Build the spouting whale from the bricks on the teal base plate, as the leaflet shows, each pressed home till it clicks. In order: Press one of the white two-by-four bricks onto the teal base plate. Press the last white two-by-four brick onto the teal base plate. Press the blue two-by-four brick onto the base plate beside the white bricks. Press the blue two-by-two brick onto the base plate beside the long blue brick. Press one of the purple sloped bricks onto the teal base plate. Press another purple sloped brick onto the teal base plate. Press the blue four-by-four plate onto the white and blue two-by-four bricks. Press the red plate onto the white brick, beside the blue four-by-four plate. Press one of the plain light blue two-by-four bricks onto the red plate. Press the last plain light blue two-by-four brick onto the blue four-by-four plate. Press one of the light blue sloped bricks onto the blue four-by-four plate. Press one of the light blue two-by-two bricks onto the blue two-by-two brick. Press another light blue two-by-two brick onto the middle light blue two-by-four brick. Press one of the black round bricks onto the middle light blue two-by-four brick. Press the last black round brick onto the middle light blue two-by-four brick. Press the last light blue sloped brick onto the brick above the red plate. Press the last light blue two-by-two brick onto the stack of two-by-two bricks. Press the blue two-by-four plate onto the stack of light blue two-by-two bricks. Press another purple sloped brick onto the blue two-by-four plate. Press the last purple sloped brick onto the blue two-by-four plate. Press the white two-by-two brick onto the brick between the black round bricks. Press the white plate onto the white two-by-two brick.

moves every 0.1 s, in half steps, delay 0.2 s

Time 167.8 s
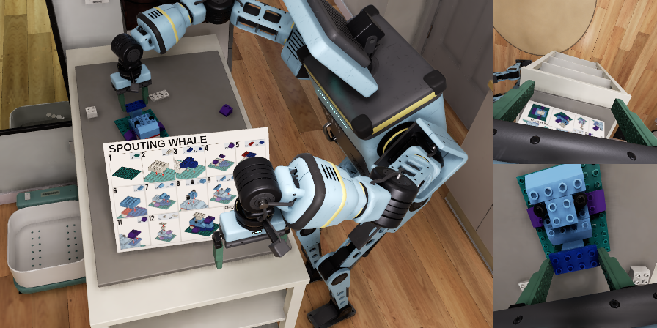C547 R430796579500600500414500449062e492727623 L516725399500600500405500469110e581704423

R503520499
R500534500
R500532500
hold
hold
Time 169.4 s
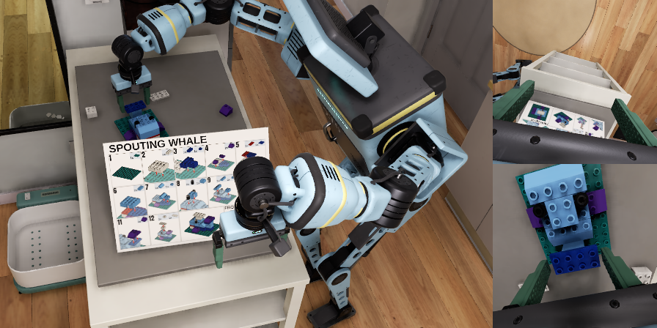C547 R430797579500600500414500449072e492727623 L516725399500600500405500469110e581704423

R557458515498454499500e526482562
R589478524498440499500e536494588
R603494528500432500500
R607506529500430500500
R607510529499432497500
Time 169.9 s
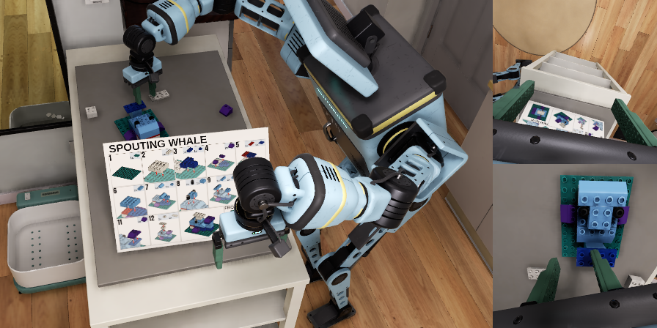C547 R441789582500600500434500424043e497724635 L516725399500600500405500469110e581704423

R607514529499432497500
R609514530499430497500
R607514529501432498500
R607514529501432498500
R606516528499432497500
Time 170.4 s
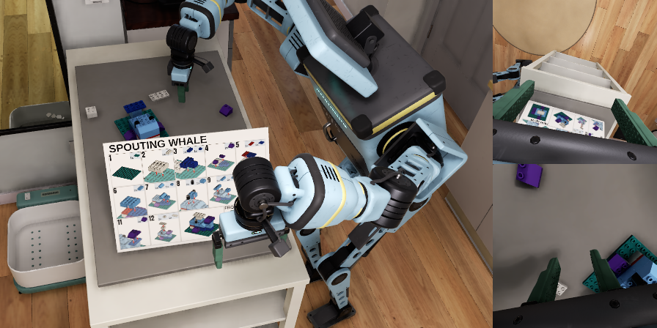C547 R471791590499600500494500400043e511728656 L516725399500600500405500469110e581704423

R599526528499432497500
R585536524499432497500
R560542517501432498500
R534542510500436500500
R515528503498460499500
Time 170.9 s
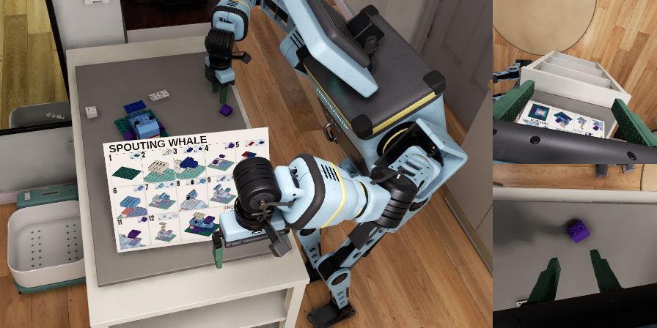C547 R498798597500600500555500417043e525739669 L516725399500600500405500469110e581704423

hold
hold
hold
R498512496500502500500
R498528492500504500500
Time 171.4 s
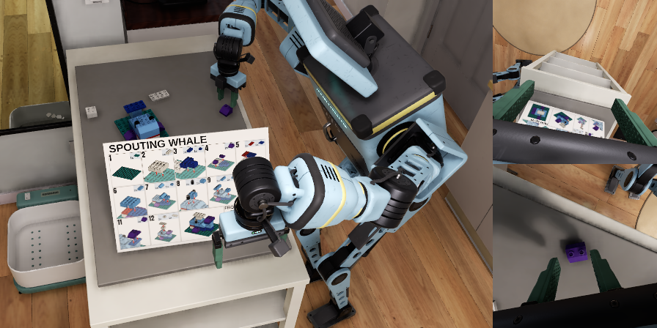C547 R502804598500600500578500437043e527742671 L516725399500600500405500469110e581704423

R499536494
R501536498
R500524500500502500500
hold
R500500500
